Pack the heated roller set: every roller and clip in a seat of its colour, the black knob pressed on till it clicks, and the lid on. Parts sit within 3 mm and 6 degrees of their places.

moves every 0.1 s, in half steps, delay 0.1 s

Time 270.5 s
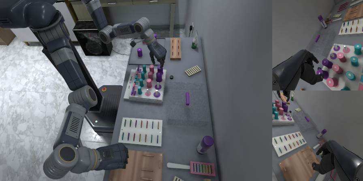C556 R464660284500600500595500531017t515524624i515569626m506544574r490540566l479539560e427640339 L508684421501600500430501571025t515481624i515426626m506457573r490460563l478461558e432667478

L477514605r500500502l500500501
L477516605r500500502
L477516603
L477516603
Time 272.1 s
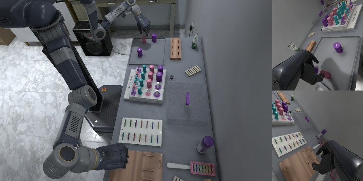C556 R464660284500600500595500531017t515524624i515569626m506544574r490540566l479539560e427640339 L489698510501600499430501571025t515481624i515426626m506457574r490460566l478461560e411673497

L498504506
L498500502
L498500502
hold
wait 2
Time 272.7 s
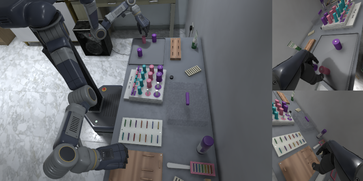C556 R464660284500600500595500531017t515524624i515569626m506544574r490540566l479539560e427640339 L489700512500600500430500571025t515481624i515426626m506457574r490460566l478461560e412673497

L498508502t500499500i500503499
L496518504t501494499i501508498m500500499
L496524502t500497500i500502500m500499500
L498526502500500500500t501494499i501506499m500500499
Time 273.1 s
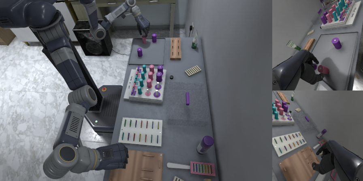C556 R464660284500600500595500531017t515524624i515569626m506544574r490540566l479539560e427640339 L489702513500600500430500571020t515478624i515430625m506457574r490460566l478461560e411673497

L500520502t500501501i500498501m500500501
L500510502t500501500
hold
hold
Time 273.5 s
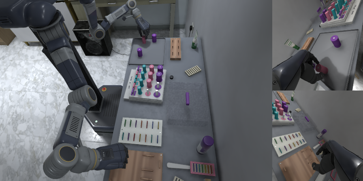C556 R464660284500600500595500531017t515524624i515569626m506544574r490540566l479539560e427640339 L489706513500600500430500571020t515478624i516429626m506457574r490460566l478461560e409673498

hold
L498500502t500496500i500505500
hold
Lt500496500i500506499
Lt500496500i500506499
Lt500499500i500504499
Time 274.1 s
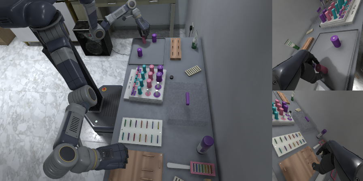C556 R464660284500600500595500531017t515524624i515569626m506544574r490540566l479539560e427640339 L489706513500600500430500571015t515475624i516433626m506457574r490460566l478461560e409673498

L498496500t501492498i501509498m500500498r500499499l500500499
L498478500t501485496i502514496m500500497r500500497l501500497
L498460494t501483495i502516495m500500497
L499446468i502517495m500500497r500500497l501499497
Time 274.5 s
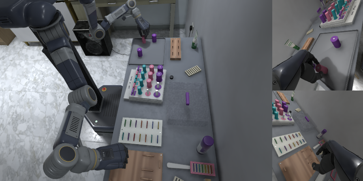C556 R464660284500600500595500531017t515524624i515569626m506544574r490540566l479539560e427640339 L489704512500600500430500571013t516473624i516435625m506457573r490460565l479461558e409673498

L500440440t501484496m500500497r500500497l501499497
L500452418m500500497
L500470406m500500497r500500497l500500498
L500478402
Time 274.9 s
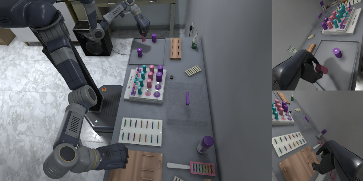C556 R464660284500600500595500531017t515524624i515569626m506544574r490540566l479539560e427640339 L489693500500600500430500571012t515473624i515436625m507457569r490460561l479460555e408673498

L500478402m500500497r500499497l500500498
L500478402
L502478402m500500497l500499498
L503478400
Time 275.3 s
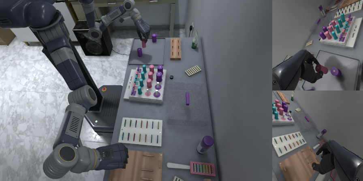C556 R464660284500600500595500531017t515524624i515569626m506544574r490540566l479539560e427640339 L489688478500600501430499571012t515473624i515436625m507457566r490459558l479460553e407673500

L501478400m500499498r499499499
L500478402
L500476402t500483495m500499499l500499499
L500476402m500499499r500499499e539494459
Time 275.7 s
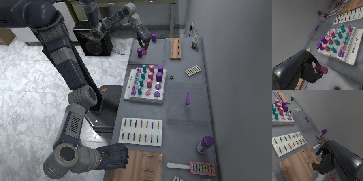C556 R464660284500600500595500531017t515524624i515569626m506544574r490540566l479539560e427640339 L490683455500600501430499571012t515473624i515436625m507456563r490458557l478459551e413673498

L500478402
L501478400
L501478402
L500476402
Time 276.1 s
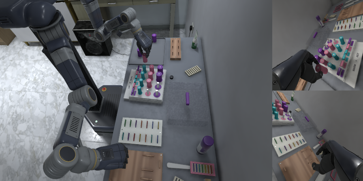C556 R464660284500600500595500531017t515524624i515569626m506544574r490540566l479539560e427640339 L491678433500600501430499571013t515473624i515435625m507455563r490458556l478458551e422671488

L500476402
L500478402
L500478402
L500480402
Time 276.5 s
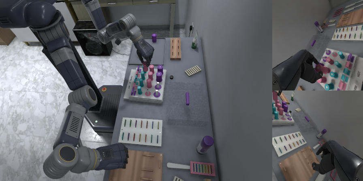C556 R464660284500600500595500531017t515524624i515569626m506544574r490540566l479539560e427640339 L491674410500600501430499571013t515473624i515435625m507455563r490458556l478458551e430666476

L500490404
L500520420
L500550440
L499556468e488500494
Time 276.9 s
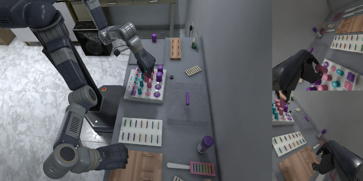C556 R464660284500600500595500531017t515524624i515569626m506544574r490540566l479539560e427640339 L492673389500600501430499571013t515473624i515435625m507455563r490458556l478458551e435659464

L498544492
L498526504
hold
L500500502
